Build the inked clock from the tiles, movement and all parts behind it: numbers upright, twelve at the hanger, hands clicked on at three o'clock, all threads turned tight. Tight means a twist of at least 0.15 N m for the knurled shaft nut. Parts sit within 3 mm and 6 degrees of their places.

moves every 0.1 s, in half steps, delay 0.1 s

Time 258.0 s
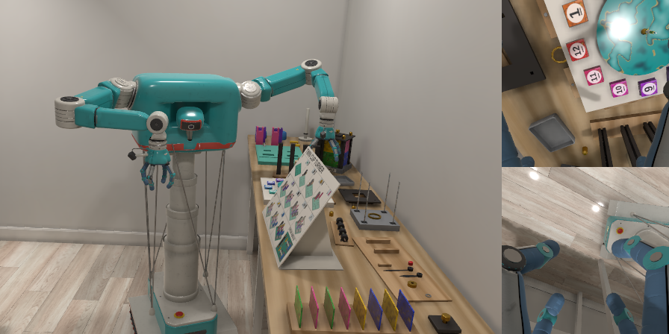C516 R426634632500600500528500596067t500460623i541500623m500540623r460500623e355575634 L587619726500600499418500443126t500588613i588500613m500412613r412500613e569542792

L593428532502458499500
L579438529500464500500
L561452522500472500500
L537468514502482499500
L515486507
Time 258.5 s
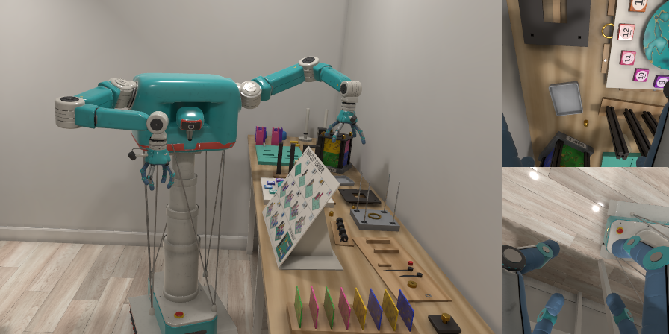C516 R426634632500600500528500596067t500460623i541500623m500540623r460500623e355575634 L606605733500600500438499421126t500588613i588500613m500412613r412500613e568541793

hold
hold
hold
hold
hold
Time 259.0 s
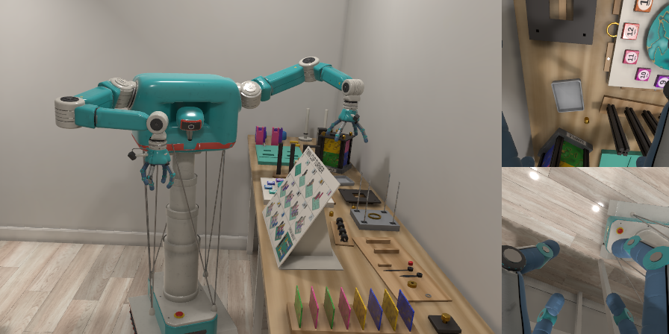C516 R426634632500600500528500596067t500460623i541500623m500540623r460500623e355575634 L606604733500600500439500421126t500588613i588500613m500412613r412500613e568541793

hold
hold
B500500495
B500500481
L500500500 B500500463
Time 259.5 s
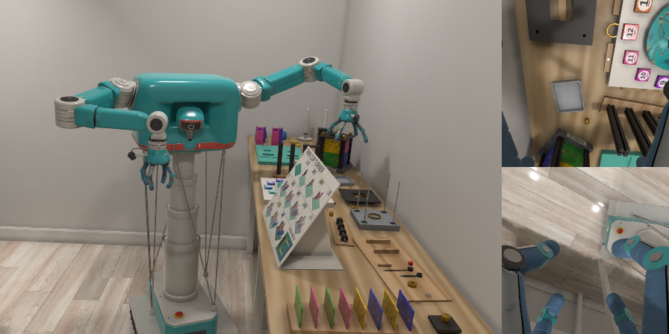C516 R425634632500600500530500595067t500460623i541500623m500540623r460500623e353575635 L606604730500600500437500422126t500588613i588500613m500412613r412500613e569541791

R496498501 L497498499 B500499452
L499498496 B500498454
B500497464
B500496482
R503496501 L502498506 B504494495
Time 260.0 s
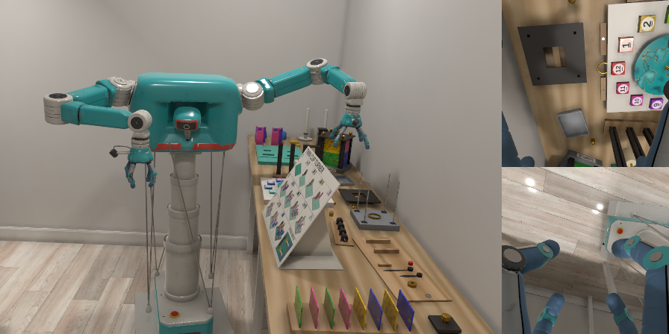C516 R411634635500600500543500591067t500460623i541500623m500540623r460500623e340575647 L604605707500600501427500431126t500588613i588500613m500412613r412500613e576541772

B511494497
B519494499
B526494503
B533495506
R501498502 B540495506
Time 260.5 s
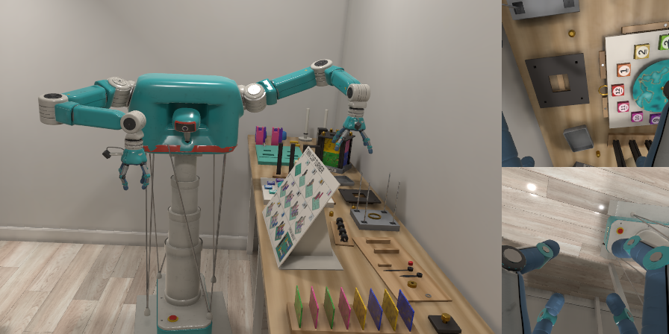C516 R407634625500600500548500588067t500460623i541500623m500540623r460500623e337575641 L604605687500600500424500435126t500588613i588500613m500412613r412500613e579541753

B547495504
B552495502
B557496501
B562496499
B565496496
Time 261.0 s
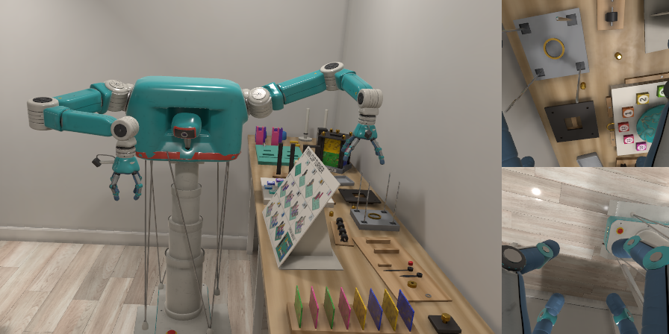C516 R407634601500600500552500586067t500460623i541500623m500540623r460500623e338575623 L606605653500600500421500439126t500588613i588500613m500412613r412500613e584541725

B568496494
B570496494
B571496493
B571496494
B570496494
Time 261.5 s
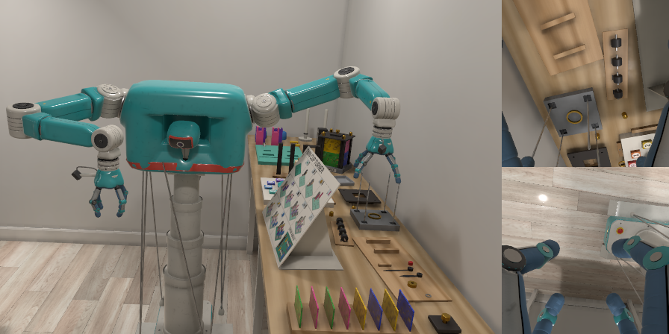C516 R403634563500600500559500581067t500460623i541500623m500540623r460500623e335575588 L606605598500600500416500446126t500588613i588500613m500412613r412500613e590541667

B568496495
B566496496
B562496497
B557496498
B552496500
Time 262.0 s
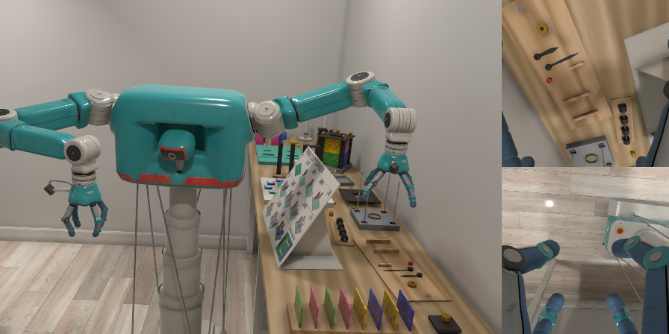C516 R397634534500600500564500577067t500460623i541500623m500540623r460500623e332575566 L602605555500600501412500452126t500588613i588500613m500412613r412500613e591541630

B547496503
B540496504
B533496506
B526495509
B519495512
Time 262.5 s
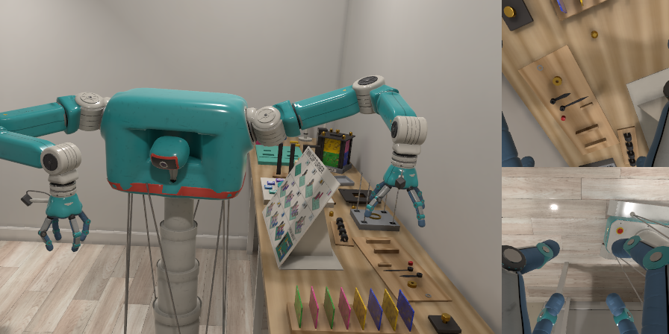C516 R392634513500600500568500574067t500460623i541500623m500540623r460500623e328575546 L598605525500600501410500456126t500588613i588500613m500412613r412500613e591541596

B510495512
hold
hold
hold
hold
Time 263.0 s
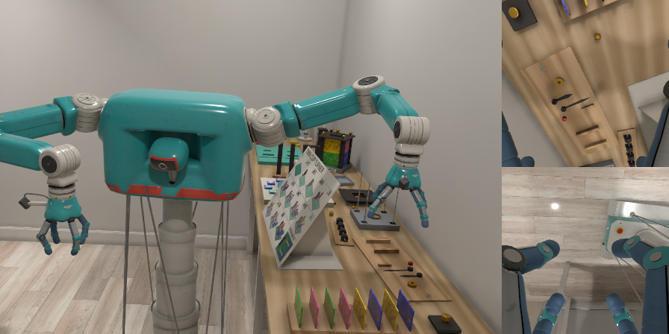C516 R394634510500600500566500575067t500460623i541500623m500540623r460500623e329575541 L600604526500600500411500454126t500588613i588500613m500412613r412500613e590541596

hold
hold
hold
Lt500500501r499500500 B500500500
Lt500496503i502500500m500504503r498500499
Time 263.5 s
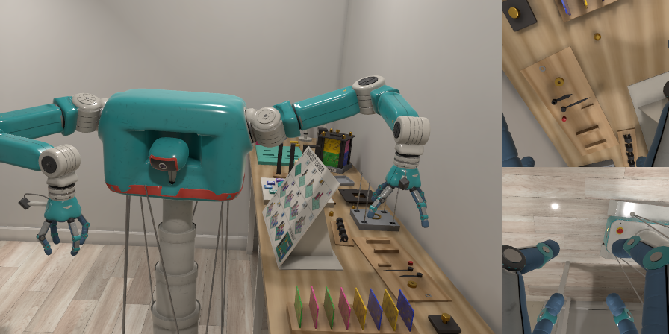C516 R394634510500600500566500575067t500460623i541500623m500540623r460500623e329575541 L600605526500600500411500454126t500588613i588500613m500412613r412500613e590541597

Lt500491507m500509507r495500498
Lt500487509i504500498m500513509r493500496
Lt500488508i506500496m500513508
Lt500492504
Lr499500499
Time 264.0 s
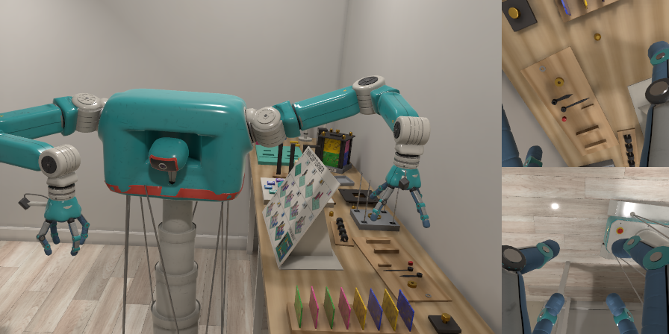C516 R394634510500600500566500575067t500460623i541500623m500540623r460500623e329575541 L600605526500600500411500454126t500575623i593500610m500424622r405500609e590541597

hold
hold
L513516501500496500500t500493500m500508500
L528538500500490500500t500488500m500512500
L546562498500484500500t500489500m500511500
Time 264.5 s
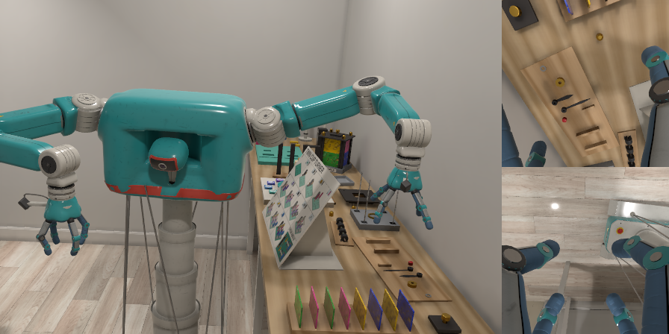C516 R394634510500600500566500575067t500460623i541500623m500540623r460500623e329575541 L603609526500600500413500451119t500566624i596500609m500434624r404500608e591542595

L559580498500480500500t500491499m500510499
L565590497500476500500t500493500m500511500
L567592497500476500500m500511500
L568590499499476498500t500495500m500512500
L563586498499478498500t500494500m500511499
